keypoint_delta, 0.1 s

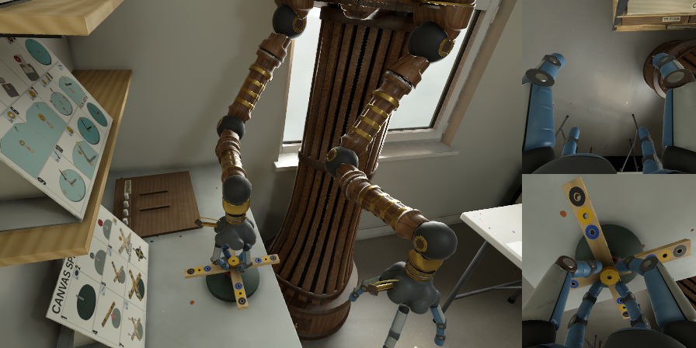R -34 776 670, -1 100 0, 77 1 64, 43, tips 0 -31 179, 31 0 179, 0 31 179, -31 0 179. L 403 731 468, 0 100 0, -86 0 52, 195, tips 0 110 179, 110 0 179, 0 -110 179, -110 0 179. Base. Camera 869, 4 55 84, 100 -7 0

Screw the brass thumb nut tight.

R498500500518500491486499508t500500500i500500500m500500500r500500500 L500500500500500500500500500 B500500500
